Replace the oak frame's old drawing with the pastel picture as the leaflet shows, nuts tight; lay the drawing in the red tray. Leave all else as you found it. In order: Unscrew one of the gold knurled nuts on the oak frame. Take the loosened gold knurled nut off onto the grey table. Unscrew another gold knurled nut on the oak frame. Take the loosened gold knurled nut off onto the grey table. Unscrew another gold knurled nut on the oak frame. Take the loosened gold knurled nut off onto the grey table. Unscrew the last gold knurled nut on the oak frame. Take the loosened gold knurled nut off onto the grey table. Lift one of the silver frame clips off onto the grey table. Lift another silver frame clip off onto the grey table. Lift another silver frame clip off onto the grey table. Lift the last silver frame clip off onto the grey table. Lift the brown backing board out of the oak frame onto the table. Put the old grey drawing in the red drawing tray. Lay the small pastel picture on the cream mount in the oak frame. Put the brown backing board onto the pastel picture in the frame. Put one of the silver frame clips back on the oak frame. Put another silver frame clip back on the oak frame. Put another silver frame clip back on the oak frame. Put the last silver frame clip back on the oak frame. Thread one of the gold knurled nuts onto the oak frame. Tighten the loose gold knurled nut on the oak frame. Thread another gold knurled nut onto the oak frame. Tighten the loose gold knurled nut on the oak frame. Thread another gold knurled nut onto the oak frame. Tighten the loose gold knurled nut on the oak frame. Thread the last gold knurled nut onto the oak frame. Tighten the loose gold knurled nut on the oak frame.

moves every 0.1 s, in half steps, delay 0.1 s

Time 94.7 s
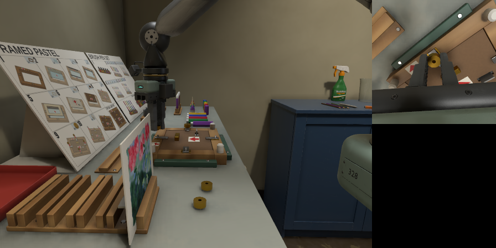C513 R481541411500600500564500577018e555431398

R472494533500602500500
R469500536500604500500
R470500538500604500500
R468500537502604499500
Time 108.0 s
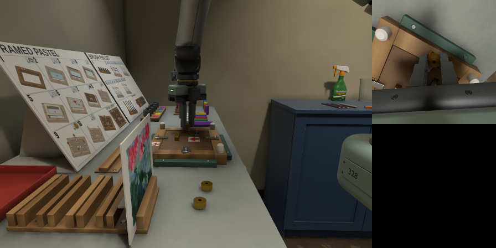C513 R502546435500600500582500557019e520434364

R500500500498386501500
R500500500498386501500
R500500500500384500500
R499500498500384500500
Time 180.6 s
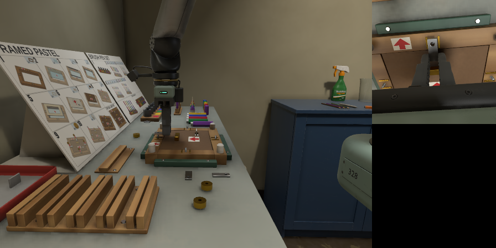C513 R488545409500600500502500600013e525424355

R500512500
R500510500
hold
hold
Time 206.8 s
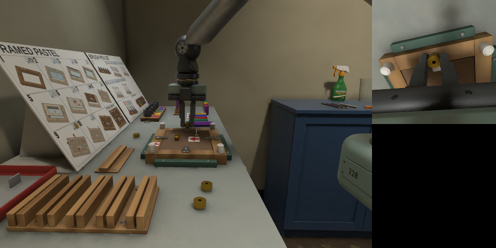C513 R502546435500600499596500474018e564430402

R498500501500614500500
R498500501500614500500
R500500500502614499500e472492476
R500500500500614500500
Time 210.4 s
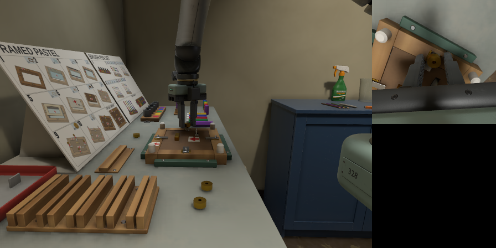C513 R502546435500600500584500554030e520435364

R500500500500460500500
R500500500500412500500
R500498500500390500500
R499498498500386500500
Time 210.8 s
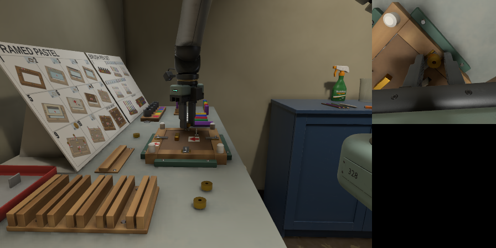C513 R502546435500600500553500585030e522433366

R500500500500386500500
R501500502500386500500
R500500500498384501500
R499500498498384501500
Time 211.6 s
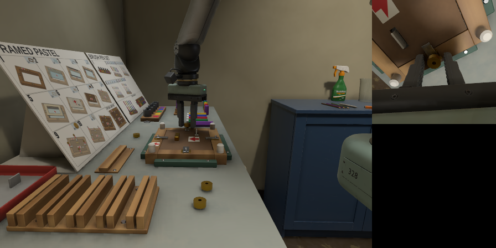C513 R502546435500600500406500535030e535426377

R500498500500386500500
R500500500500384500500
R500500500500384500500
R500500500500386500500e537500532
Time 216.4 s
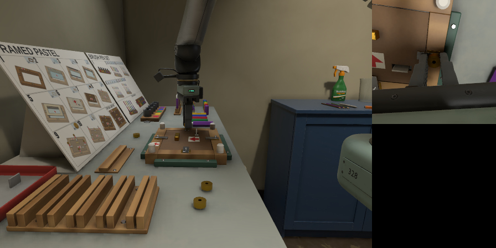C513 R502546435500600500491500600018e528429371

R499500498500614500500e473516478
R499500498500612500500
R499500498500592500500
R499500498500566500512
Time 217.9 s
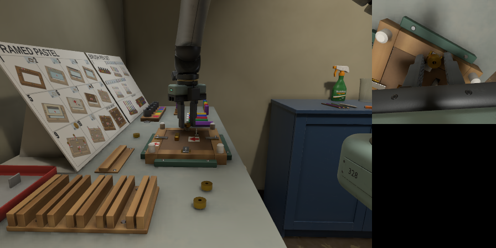C513 R502546435500600500584500554030e520435364

hold
R500500500500452500500
R500500500500402500500
R501500502500386500500
R500500500500386500500
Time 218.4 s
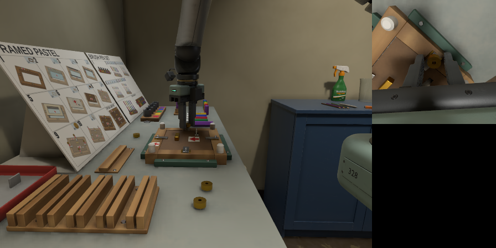C513 R502546435500600500559500581030e522433366

R500500500500386500500
R500498500500386500500
R500500500500384500500
R500500500500386500500
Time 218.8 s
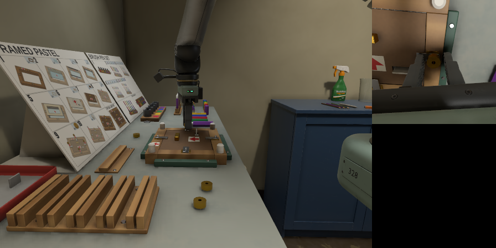C513 R502547435500600500475500597030e529429372

R500500500500386500500
R500498500498386501500
R502500499498386501500
R500500500500386500500
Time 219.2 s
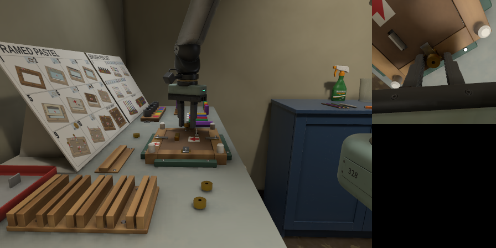C513 R502546435500600500409500541030e536426378

R500500500500386500500e535496529
R500500500500384500500
R500500500500386500500
R499500498500386500500
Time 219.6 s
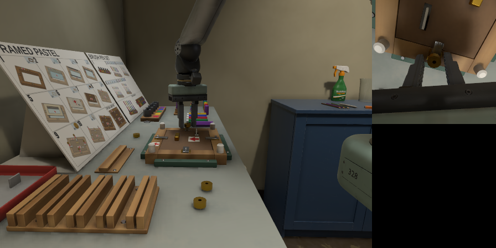C513 R502546436500600500411500455030e543425384

R500500500500386500500
R500500500500386500500
R500500500500386500500
R500500500500386500500
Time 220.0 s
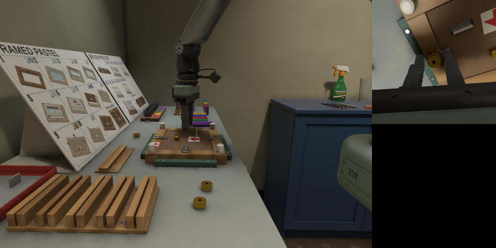C513 R502546435500600500479500402030e550426390

R500500500500384500500
R500500500500384500500e536512533
R500502500500386500500
R501502502500386500500
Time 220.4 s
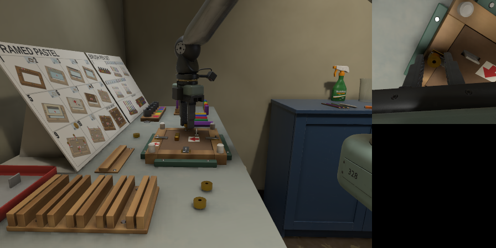C513 R502546435500600500563500422030e557427396

R500500500500386500500
R500500500500386500500
R500500500500386500500
R500500500500390500500
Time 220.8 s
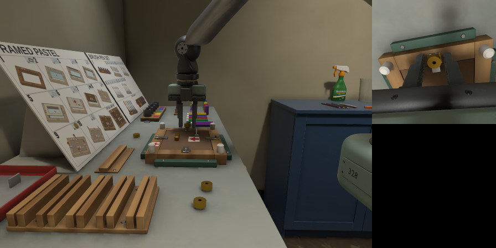C513 R502546435500600500600500499030e564431402

R500500500500412500500
R500500500498440501470
R500500500498470501500
R500500500500492500500
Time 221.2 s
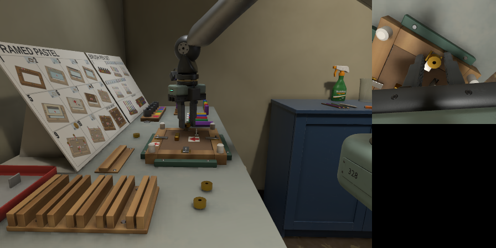C513 R502546435500600500579500562030e569434407

hold
R500500500500508500500
R500500500500550500500
R500502500500594500500e479484482
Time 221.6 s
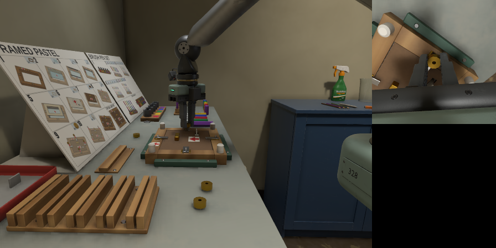C513 R502546436500600500578500563018e569434407

R499502498500610500500
R499502498500614500500
R499502498499616498500
R499502498499616498500
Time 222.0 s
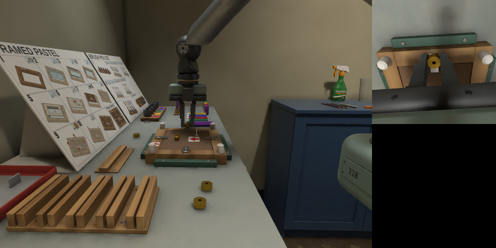C513 R502546436500600500599500489018e564430402

R499502498500614500500
R497500499502614499500
R497500499499614498500
R497502499500614500500
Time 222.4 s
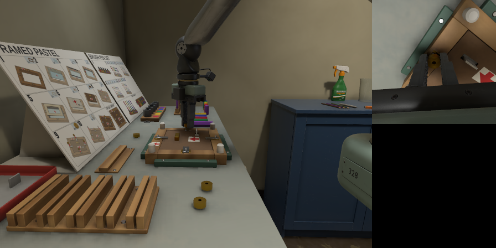C513 R502546435500600500554500416018e556427395

R497500499500616500500e472494476
R498500501500616500500
R498500501500614500500
R498500501500614500500
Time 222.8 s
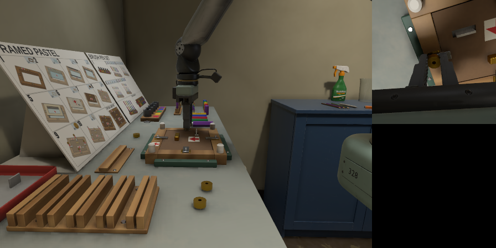C513 R503546435500600500469500405018e550425390

R498500501500614500500
R498500501500616500500
R498500501500616500500
R499500503500614500500
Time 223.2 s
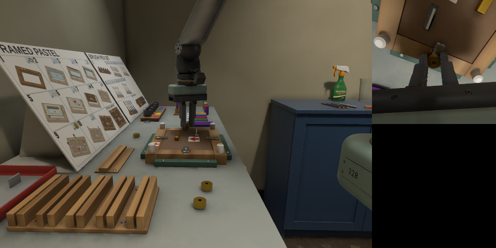C513 R502546435500600500407500464018e543425384

R499502503500614500500
R501502502500616500500
R501502502499616498500
R501500502501614497500
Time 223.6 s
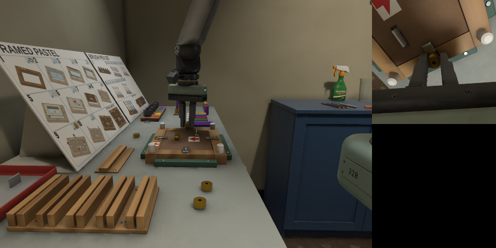C513 R502546435499600500414500550018e535426377

R501500502501614497500e471512475
R500502500502616499500
R500500500500616500500
R500500500500614500500
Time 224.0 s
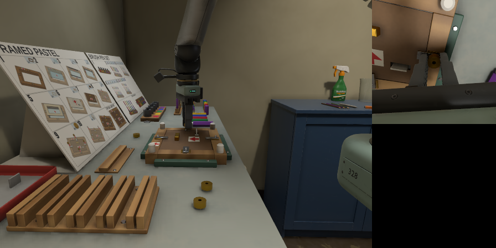C513 R502547435500600500485500599018e528429372

R500500500500614500500
R502500499499610498500
R502500499499588498500
R500500500499560498512
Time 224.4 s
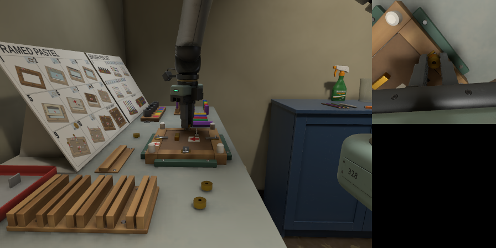C513 R502547436500600500566501575018e522433366

R500500500500530500500
hold
hold
hold
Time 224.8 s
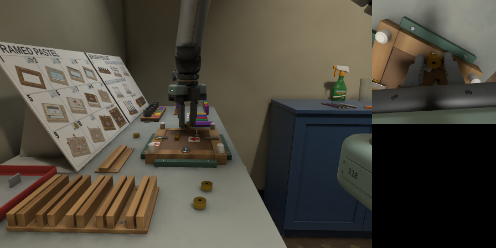C513 R502546436499600500584501554030e519435364

hold
R500502500499452498500
R500502500500402500500
R500500500500386500500
R500498500500384500500
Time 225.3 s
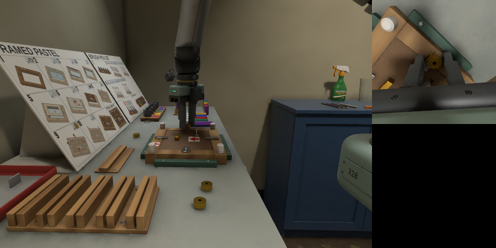C513 R502547435500600500559500581030e522433367

R500500500500384500500
R500498500500386500500
R499500498500386500500
R500500500498386501500
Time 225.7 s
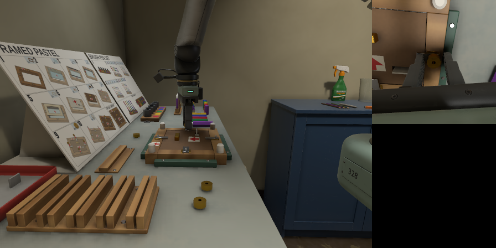C513 R502547435501600500474500597030e528429372

R501500502498386501500
R500498500500386500500e537488532
R500498500500386500500
R500500500498386501500
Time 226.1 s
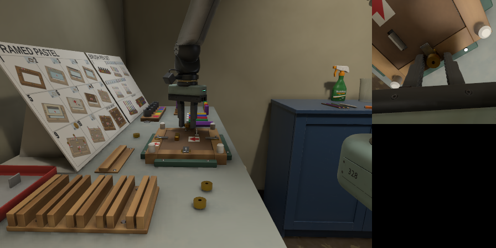C513 R502547435500600500409500541030e536426378

R500502500498386501500
R500500500500386500500
R500500500500384500500
R500500500500386500500
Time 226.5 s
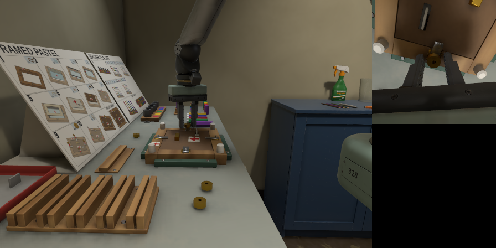C513 R502547435500600500411500455030e543425385

R500500500500386500500
R500500500500386500500
R500500500500386500500
R500500500498386501500
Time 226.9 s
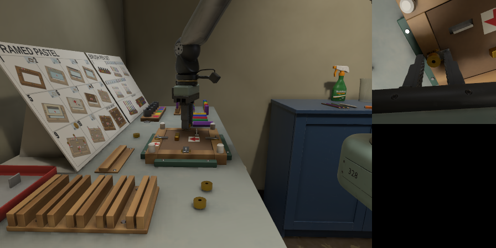C513 R502547435500600500479500402030e550426390

R500500500498386501500
R500500500500386500500
R500500500500386500500
R500500500500384500500
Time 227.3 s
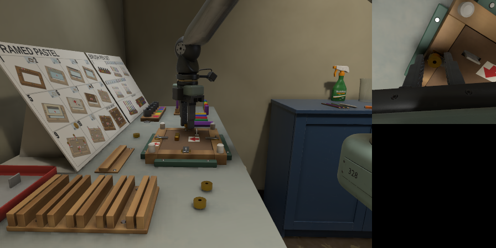C513 R502547435500600500562500422030e557427396

R500502500500384500500e536516531
R499502498500386500500
R501500502500386500500
R500500500500390500500
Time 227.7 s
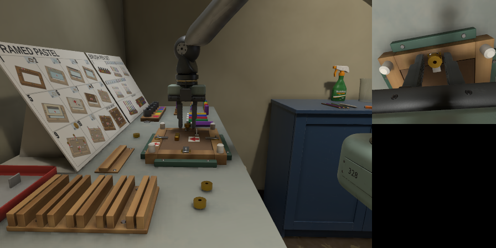C513 R502547435500600500600500499030e564431403

R500500500498414501500
R502500499498440501470
R500500500501468502500
hold
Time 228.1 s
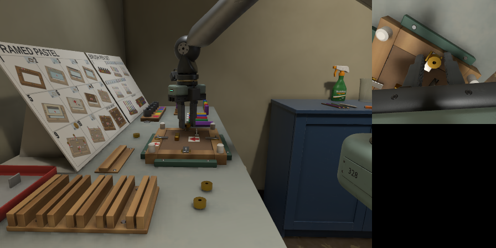C513 R502546435500600500579500562030e569434407

hold
R499502498500508500500
R499502498500548500500
R499502498500588500500
